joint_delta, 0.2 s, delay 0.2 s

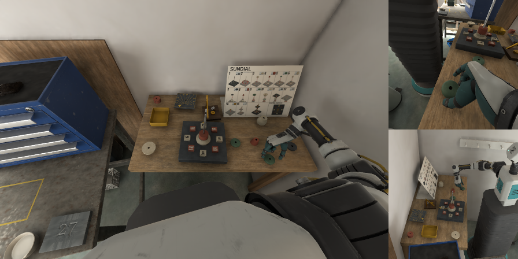R joints -2 59 74 101 -101 -73, 230 -474 35, -46 18 -87, 35 94 0, 47, tips 15 4 125, 15 89 125, 6 44 74, -10 40 66, -21 39 59. Torso joints 437. Base. Camera 60 -24 679, 55 -14 -82, -25 -97 0

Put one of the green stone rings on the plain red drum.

R529461458450486475499t500500500m500500500r500500500l501500500 B500500500
